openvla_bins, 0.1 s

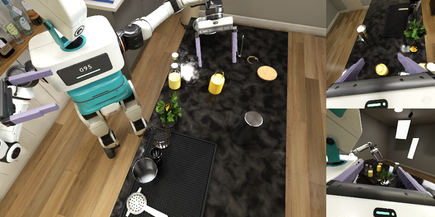R -345 -60 592, 92 -32 22, 38 81 -45, 128. L 227 -198 819, 14 94 31, -98 9 18, 128. Camera 834, -5 -51 -86

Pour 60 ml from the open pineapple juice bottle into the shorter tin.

128 128 128 128 128 128 255 132 127 142 128 121 125 255
